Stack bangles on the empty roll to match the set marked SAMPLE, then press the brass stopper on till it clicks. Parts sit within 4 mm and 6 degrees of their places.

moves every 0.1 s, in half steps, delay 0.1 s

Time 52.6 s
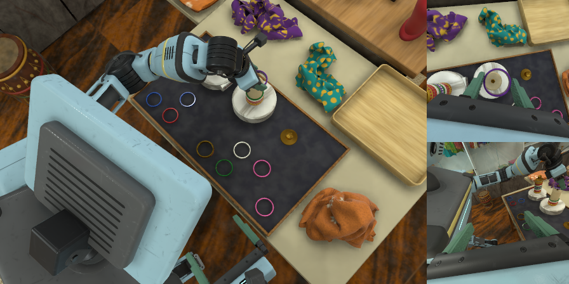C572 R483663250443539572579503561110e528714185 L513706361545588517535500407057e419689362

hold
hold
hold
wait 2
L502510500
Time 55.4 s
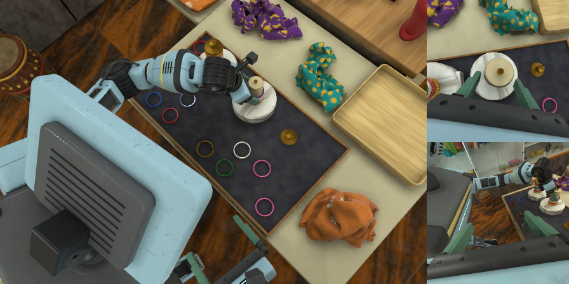C572 R483663250443539572579503561110e528714185 L506724357545588517536500407072e409700363

L448524418502508498500
L452526415501512496500
L459528412501514496500
L465528409501514496500
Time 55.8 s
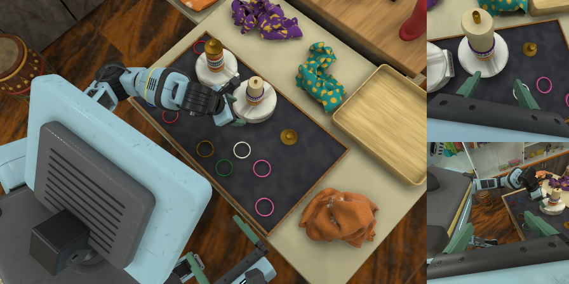C572 R483663250443539572579503561110e528714185 L495729339549586515529500404072e402706363

L471528408501514496500
L475528407501514496500
L477530409499512496500
L482530414499510496500
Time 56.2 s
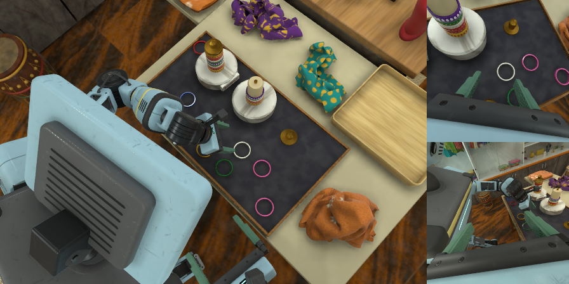C572 R483663250443539572579503561110e528714185 L489734321553584511519500402072e402711361

L487528429502506498500
L490524447500504500500
L494520469
L498518488500500500500
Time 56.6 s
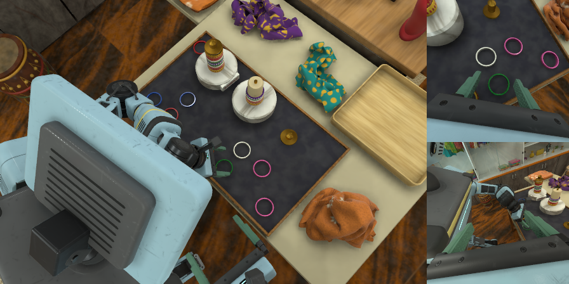C572 R483663250443539572579503561110e528714185 L485740304555583508514500401072e406719355

L500510498
hold
hold
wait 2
L502512502
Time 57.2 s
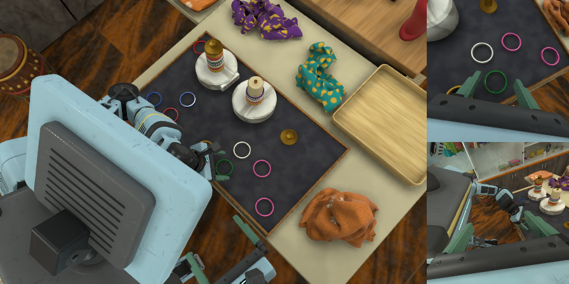C572 R483663250443539572579503561110e528714185 L485742304555583508514500401072e406720354

L503524504
L502528502
L500524500
L500518500
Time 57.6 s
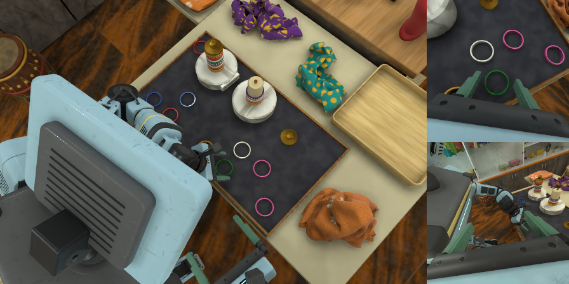C572 R483663250443539572579503561110e528714185 L485746304555583508514500401072e404721354

L500512502
L500506500
L500502500
hold
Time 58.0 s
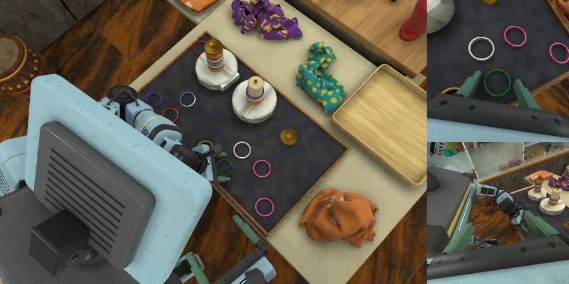C572 R483663250443539572579503561110e528714185 L485749304555583508514500401072e403722353

L500500500500500500478
hold
hold
hold
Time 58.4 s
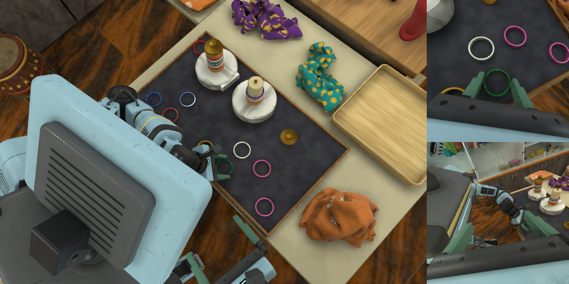C572 R483663250443539572579503561110e528714185 L485749304555583508514500401057e403722353

hold
hold
L500488500500500500490
L500474502
L506462511
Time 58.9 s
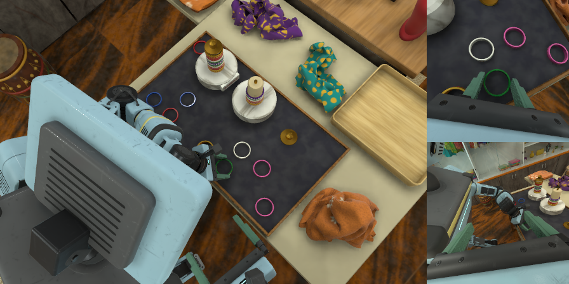C572 R483663250443539572579503561110e528714185 L485747304555583508514500401057e404722353

L511452524
L518440541500496500500
L525430556500492500500
L530430566500492500500
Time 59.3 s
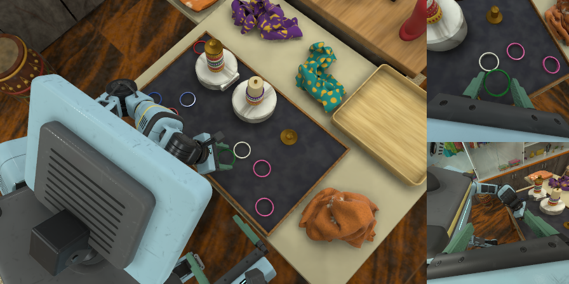C572 R483663250443539572579503561110e528714185 L489734313555583510517500401057e407714357

L531430569500490500500
L532434571500490500500
L534436573500488500500
L534440575500488500500
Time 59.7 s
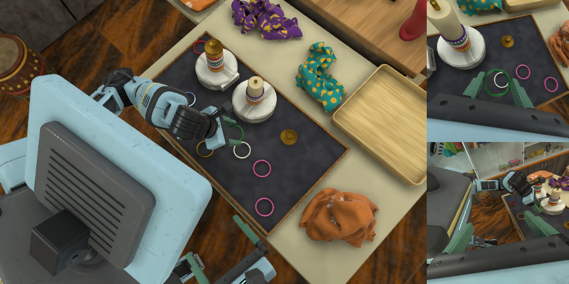C572 R483663250443539572579503561110e528714185 L497719329554583514525500403057e410705361

L535444577502490498500
L536450583502488498500
L538458584500490500500
L538466583500492500500
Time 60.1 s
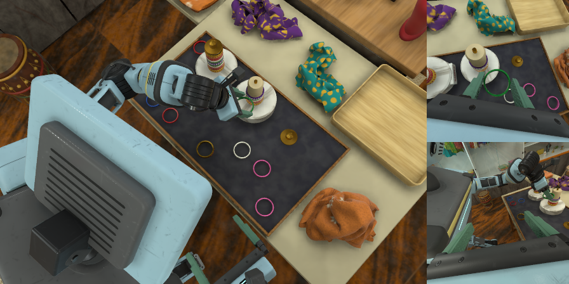C572 R483663250443539572579503561110e528714185 L505708347553583518533500405057e413697363

L535476577500492500500
L528490564
L521502547502498498500
L511512526
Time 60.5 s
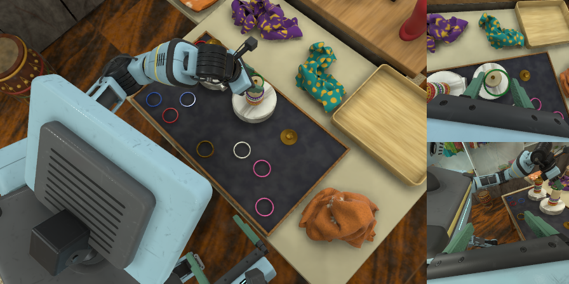C572 R483663250443539572579503561110e528714185 L511705360552583520536500407057e415693363

L504516509
L500512500
hold
hold
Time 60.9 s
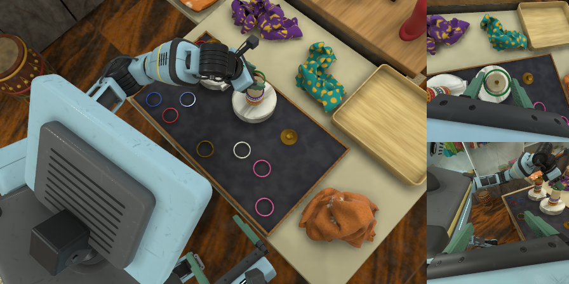C572 R483663250443539572579503561110e528714185 L512708362552583520536500407057e415694363

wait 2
L500508500
L500518500
L500530500
L500538500
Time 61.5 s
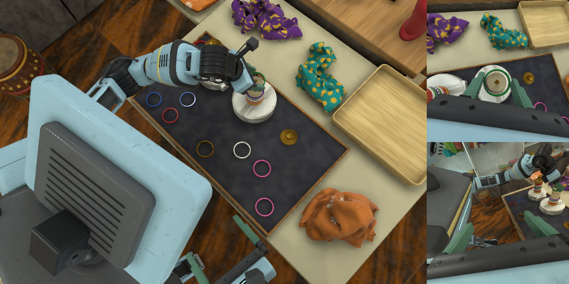C572 R483663250443539572579503561110e528714185 L512712362552583520536500407057e414696363

L500540500
L500540500
L500540500
L500538500
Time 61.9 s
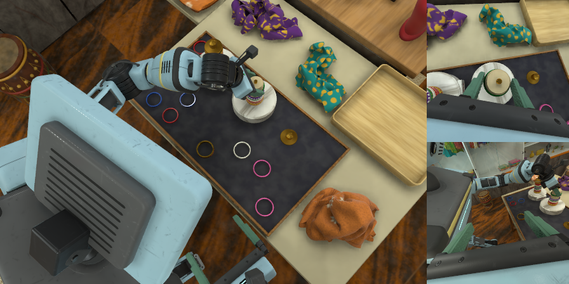C572 R483663250443539572579503561110e528714185 L512719362552583520536500407057e412700362

L500526500
L500512500500500500515
L500504500
hold
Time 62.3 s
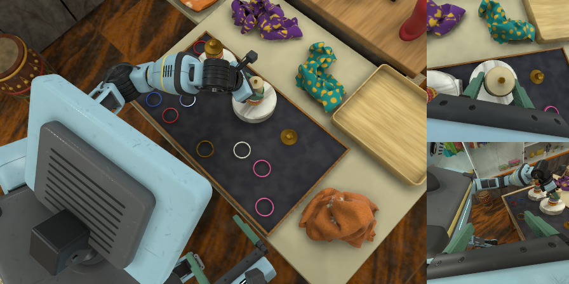C572 R483663250443539572579503561110e528714185 L512724362552583520536500407072e411702362

hold
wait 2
L495490497
L487482494
L475484484
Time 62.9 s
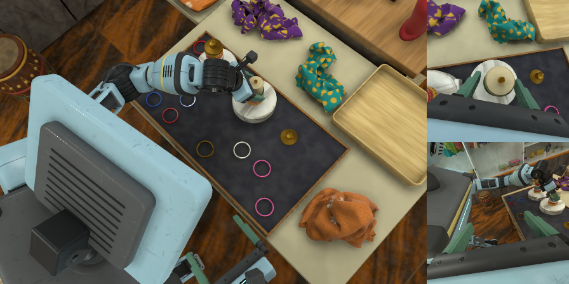C572 R483663250443539572579503561110e528714185 L511723362552583520536500407072e411702362

L464490468498502500500
L456506447499510504500
L454520429499520506500
L465532421500526510500
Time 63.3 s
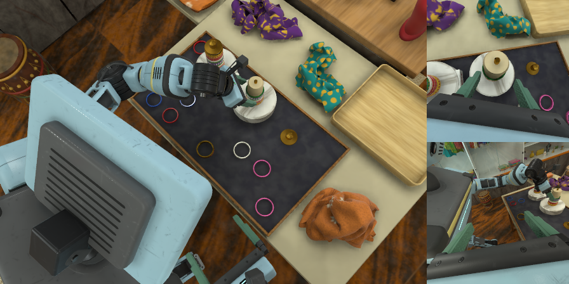C572 R483663250443539572579503561110e528714185 L504722355552583518533500406072e406703363

L479534420498532511500e497508496
L490538423498532511500
L496540423498532511500
L504542422498530511500
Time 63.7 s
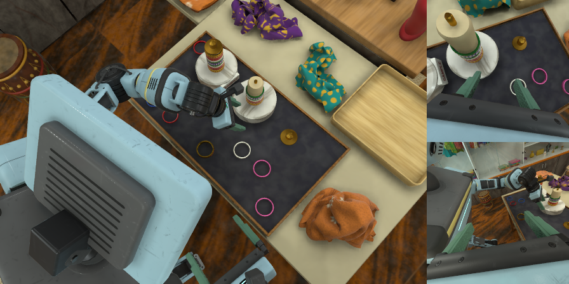C572 R483663250443539572579503561110e528714185 L498730335548587505508501400072e406707362

L511542429499526508500
L511542439499518506500
L510536455498510502500
L506528477500506500500
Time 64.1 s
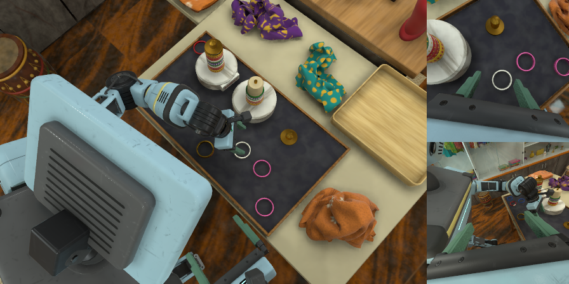C572 R483663250443539572579503561110e528714185 L500738322544590497492500400072e411710358

L502520491500502500500
hold
L500502500
hold
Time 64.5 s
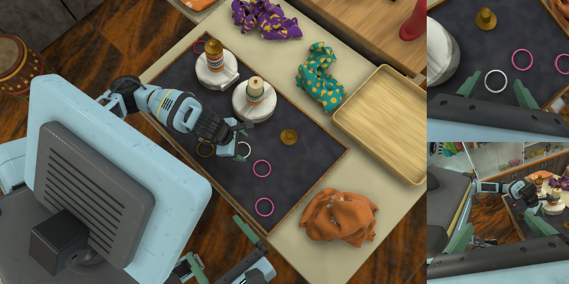C572 R483663250443539572579503561110e528714185 L501742318544590495489500401072e412712356

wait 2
L500512502
L500524502
L498528502
L500524500
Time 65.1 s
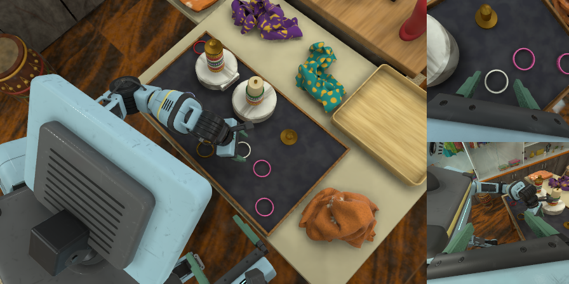C572 R483663250443539572579503561110e528714185 L501745319543590495490500401072e411713356

L500520500
L500514500
hold
hold
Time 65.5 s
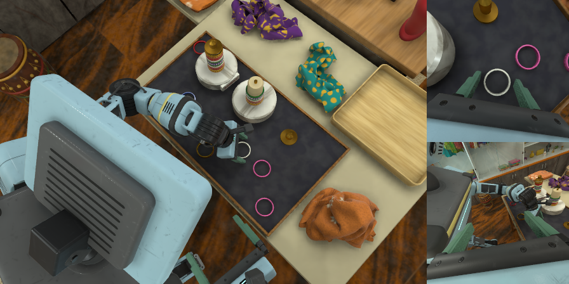C572 R483663250443539572579503561110e528714185 L501750319543590495489500401072e410715356

L500500500500500500478
hold
hold
hold
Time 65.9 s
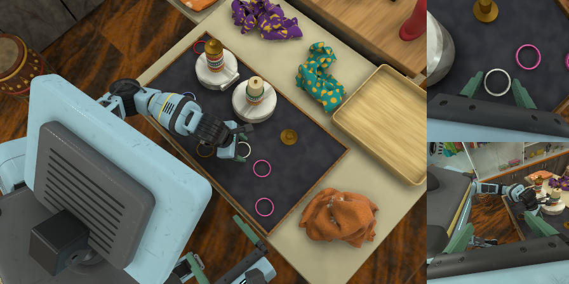C572 R483663250443539572579503561110e528714185 L501750319543590495489500401058e410715356

hold
hold
L500486500500500500490
L500468502
L503446514500496500500
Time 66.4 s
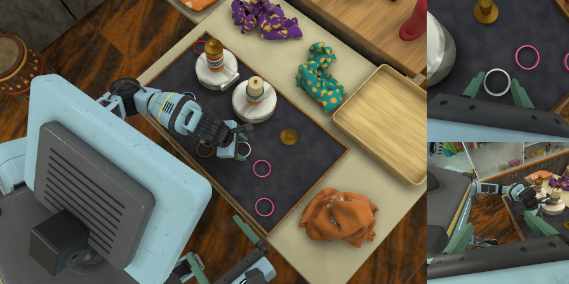C572 R483663250443539572579503561110e528714185 L501746319544590495489500401057e410714356

L505430528500490500500
L510416541500484500500
L514410552500478500500
L516410562500472500500
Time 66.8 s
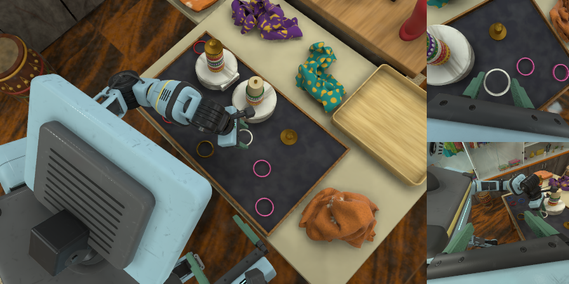C572 R483663250443539572579503561110e528714185 L502731326544590499499500400057e413708358

L517414568500470500500
L520420574500470500500
L521430580500470500500
L522444585500474500500
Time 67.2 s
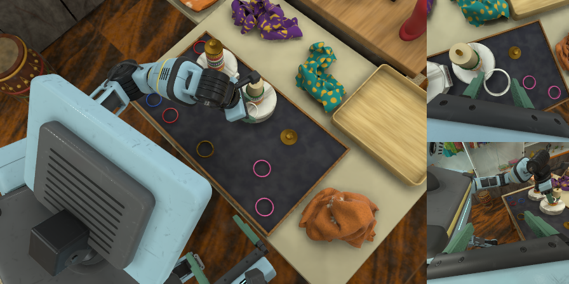C572 R483663250443539572579503561110e528714185 L507713342543590509521500402057e418697360

L522458587500478500500
L520478576502484500500
L515496560502492500500
L508510533
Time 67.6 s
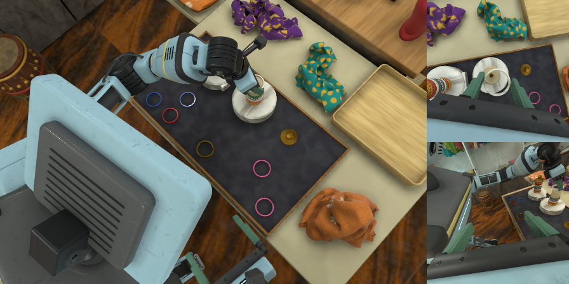C572 R483663250443539572579503561110e528714185 L511706359540590515535500406057e421689361

L502516512
L500512502
L500504500
hold
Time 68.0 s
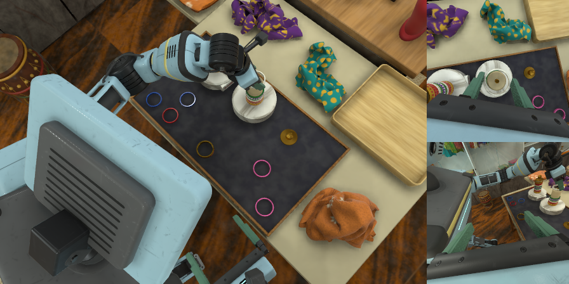C572 R483663250443539572579503561110e528714185 L512708362540590516536500407057e420690361

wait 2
L502508500
L502518500
L502528502
L500532502
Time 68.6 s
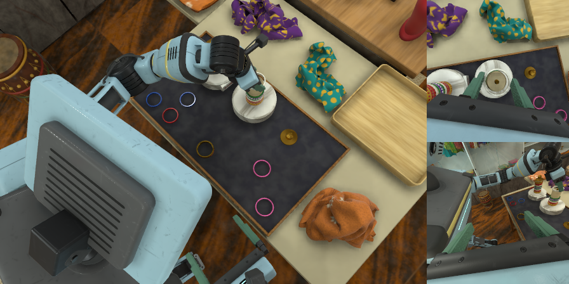C572 R483663250443539572579503561110e528714185 L512712362541590516536500407057e420691361

L500536500
L500534500
L500534500
L500532500
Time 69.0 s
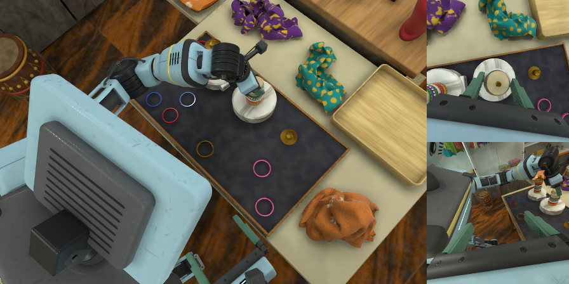C572 R483663250443539572579503561110e528714185 L512719362540590516536500407057e418695361

L500524500
L500512500500500500515
hold
hold
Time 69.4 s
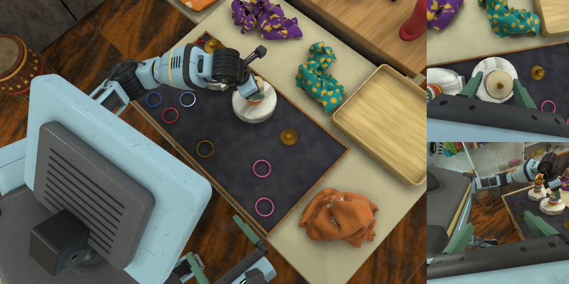C572 R483663250443539572579503561110e528714185 L512723362540590516536500407071e418697361

hold
L500500500
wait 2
L496490499
L489482496
L474484493
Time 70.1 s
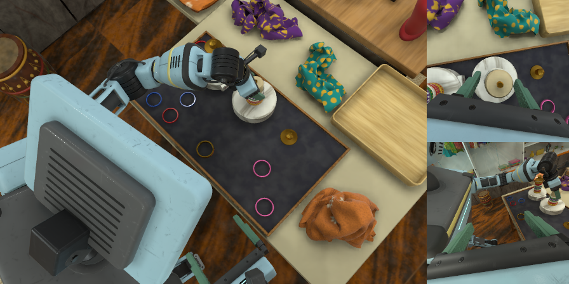C572 R483663250443539572579503561110e528714185 L511721362541590516536500407072e417696361

L456494492500498500500
L433510492500496500500
L419522491498496500500
L408528489498492502500
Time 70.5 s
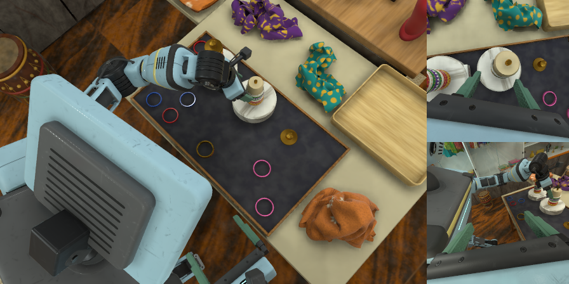C572 R483663250443539572579503561110e528714185 L500721360541590516537500407072e409698364

L406530489498488502500
L406532489498484502500
L404532489498482502500
L404532489498482502500
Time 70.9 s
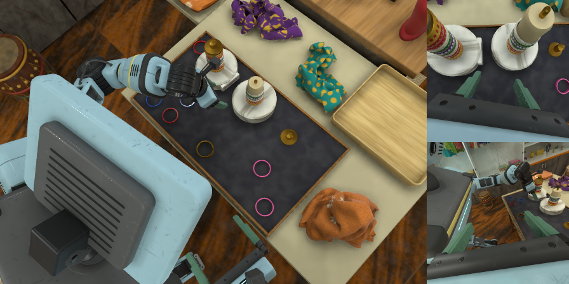C572 R483663250443539572579503561110e528714185 L476728357537590520548500412072e386703368

L404532489497482505500
L405532491497482505500
L407530491498484502500
L409528490498486502500
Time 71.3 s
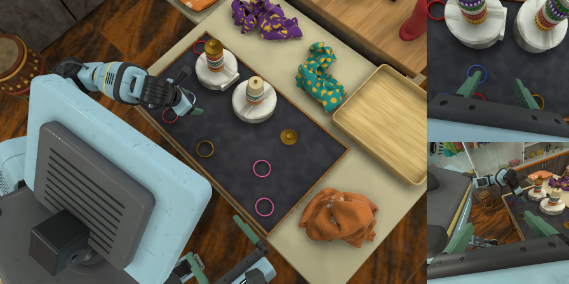C572 R483663250443539572579503561110e528714185 L455735355533591524559500419072e366701367

L415528489498488502500
L429526491
L448524493500496500500
L469522496
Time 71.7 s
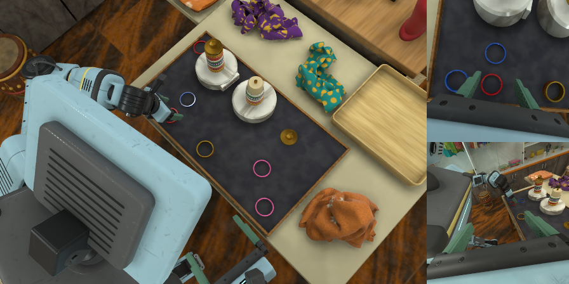C572 R483663250443539572579503561110e528714185 L439740353531592526564500423072e350693365

L487518498
hold
hold
hold
